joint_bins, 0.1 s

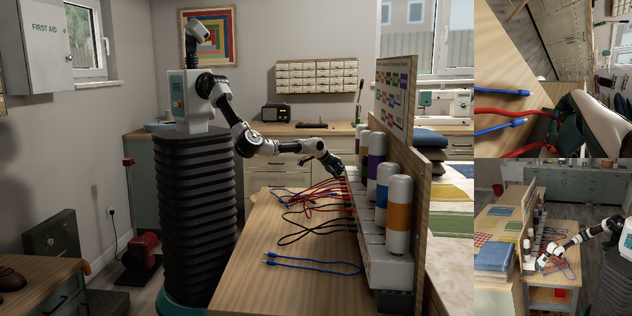R joints -6 46 91 36 -39 -44, 444 -536 69, 27 -55 -79, 81 57 -11, 0, tips 19 38 103, 20 53 104, 7 44 66, -10 42 58, -21 41 53. Torso joints 425. Base. Camera -931 -1747 593, 54 81 -22, 83 -56 -4

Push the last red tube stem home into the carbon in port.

128 128 127 129 128 127 0 128 128 128 128 128 128 128 128 128 128 128 128 128 128 128 128 128 128 128
